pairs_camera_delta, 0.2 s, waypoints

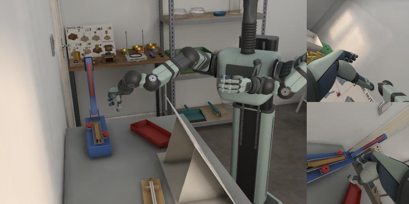R -163 17 1477, -9 84 53, -60 -47 65, 35, tips 13 15 104, 20 63 106, 5 63 105, -8 34 56. L 241 -82 1250, -97 -20 12, 18 -28 94, 81, tips 13 10 103, 18 -89 104, 3 -89 105, -11 -90 102. Base. Camera 755, -4 -93 -37

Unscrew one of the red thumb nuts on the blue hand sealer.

R: position x=-21 y=+45 z=+8 rotation rx=-5.1 ry=+3.2 rz=-2.1 grip=-1 thumb thumb_x=+0 thumb_y=+0 thumb_z=+0 index index_x=+0 index_y=+0 index_z=+0 middle middle_x=+0 middle_y=+0 middle_z=+0 ring ring_x=+0 ring_y=-1 ring_z=+0 | L: position x=+0 y=+0 z=+0 | base forward=+0 left=+0 turn_left=+0.0
